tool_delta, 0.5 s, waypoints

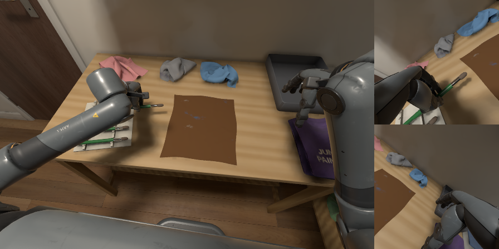R 285 341 304, 0 100 0, 14 0 99, 96, tips 17 -13 122, 29 106 123, 6 107 125, -18 107 121. L -183 485 426, 1 100 0, 2 0 -100, 8, tips 17 -34 124, 24 -58 125, 6 -58 124, -13 -56 122. Base. Head 8 55. Camera 549, 0 82 57, 100 0 0

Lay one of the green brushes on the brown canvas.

R500500500 L590538504500501506492t501491498i500506498m500500501r500503499 B500500500
